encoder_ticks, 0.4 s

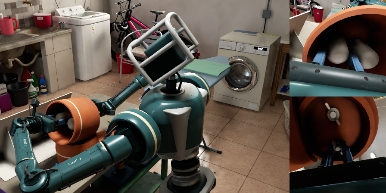R joints 91 30 -122 92 54 53 113, 465 49 221, -1 97 24, -13 -24 96, 21. L joints 58 59 -53 97 -37 63 -71, 466 148 247, 0 -97 -25, -100 0 -1, 48. Torso joints 417. Base. Camera -447 901 865, 50 -76 -41, -84 -55 0
3085,2390,662,3094,2664,2649,3336,21,2704,2718,1447,3150,1628,2768,1238,48,417,0,0,2048

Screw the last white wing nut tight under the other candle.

3080,2397,672,3102,2658,2635,3292,35,2705,2716,1447,3148,1629,2769,1240,63,417,0,0,2048
